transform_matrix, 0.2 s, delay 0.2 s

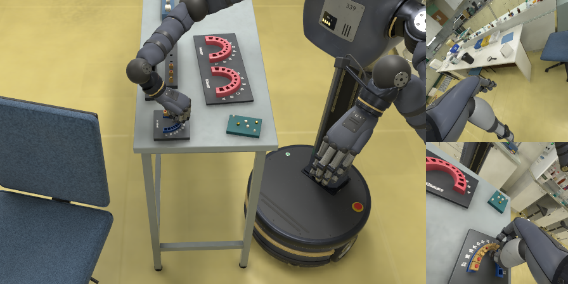R 523 -233 38, -2 1 -100, -61 79 2, 4, tips 15 32 124, 16 58 125, 7 44 69, -10 41 61, -21 40 55. L 534 298 334, 0 0 -100, -100 0 0, 96, tips 15 12 123, 21 -106 124, 4 -106 125, -13 -107 122, -28 -104 102. Base. Camera 1223 611 1178, -47 -46 -75, -73 69 3
right matrix: -0.791 -0.612 -0.016 0.523 -0.612 0.791 0.015 -0.233 0.004 0.021 -1.000 0.038; gripper: 0.004; thumb: 0.015 0.032 0.124; index: 0.016 0.058 0.125; middle: 0.007 0.044 0.069; ring: -0.010 0.041 0.061; little: -0.021 0.040 0.055
left matrix: 0.001 -1.000 -0.001 0.534 -1.000 -0.001 -0.001 0.298 0.001 0.001 -1.000 0.334; gripper: 0.096; thumb: 0.015 0.012 0.123; index: 0.021 -0.106 0.124; middle: 0.004 -0.106 0.125; ring: -0.013 -0.107 0.122; little: -0.028 -0.104 0.102
base: 0.000 0.000 0.000

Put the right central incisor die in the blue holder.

right matrix: -0.791 -0.612 -0.016 0.523 -0.612 0.791 0.015 -0.233 0.003 0.021 -1.000 0.038; gripper: 0.008; thumb: 0.015 0.029 0.124; index: 0.015 0.061 0.125; little: -0.021 0.040 0.054
